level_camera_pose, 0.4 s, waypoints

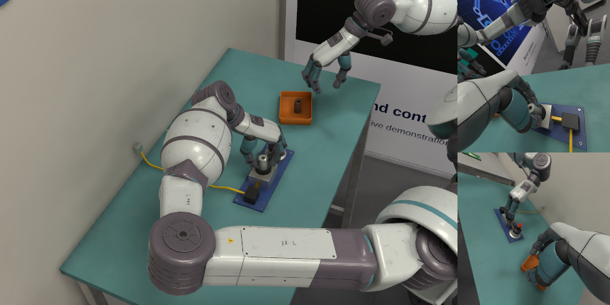R 228 968 1149, 0 100 0, -98 0 -19, 36, tips 21 30 153, 30 86 154, 5 86 154. L 36 1051 943, 0 100 1, -98 0 -19, 31, tips 21 -32 153, 30 -84 155, 6 -83 155. Camera 1133, -4 73 68, 100 5 0
R557742537500600500402500481036t500500500i500500500m500500500 L509763486500600501402500481031t500500500i500500500m500500500

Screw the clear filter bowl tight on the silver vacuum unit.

Rt500501500i500499500 L508762487500600500422500562016t500471491i500521494m500509496
